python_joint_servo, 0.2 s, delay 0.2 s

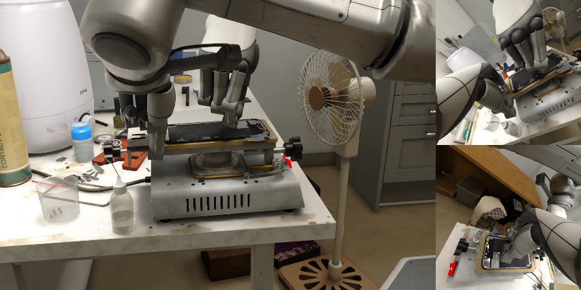R joints 83 8 -58 70 71 -66 3, 677 226 124, 4 -5 -100, 33 94 -3, 6, tips 17 35 122, 18 67 124, 7 47 80, -11 43 71. L joints 68 37 -24 46 97 -92 -68, 782 248 103, 2 -21 -98, -9 97 -21, 5, tips 17 -35 122, 18 -65 123, 7 -47 80, -11 -44 71. Torso joints 563. Camera 756 804 325, -9 -92 -38, -99 10 -2
right.servo_j([1.456, 0.144, -1.015, 1.228, 1.235, -1.158, 0.055])
right.gripper.move(0.006)
right.move_thumb(0.017, 0.035, 0.122)
right.move_index(0.018, 0.067, 0.124)
right.move_middle(0.007, 0.047, 0.080)
right.move_ring(-0.011, 0.043, 0.071)
left.servo_j([1.195, 0.643, -0.422, 0.805, 1.689, -1.602, -1.182])
left.gripper.move(0.005)
left.move_thumb(0.017, -0.035, 0.122)
left.move_index(0.018, -0.065, 0.123)
left.move_middle(0.007, -0.047, 0.080)
left.move_ring(-0.011, -0.044, 0.071)
torso.move(0.563)

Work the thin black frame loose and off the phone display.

right.servo_j([1.411, 0.170, -1.063, 1.391, 0.970, -1.189, 0.482])
right.gripper.move(0.005)
right.move_thumb(0.017, 0.035, 0.123)
right.move_index(0.018, 0.067, 0.123)
right.move_middle(0.007, 0.047, 0.079)
left.servo_j([1.189, 0.639, -0.428, 0.798, 1.681, -1.598, -1.192])
left.gripper.move(0.007)
left.move_index(0.016, -0.070, 0.127)
left.move_middle(0.006, -0.047, 0.080)
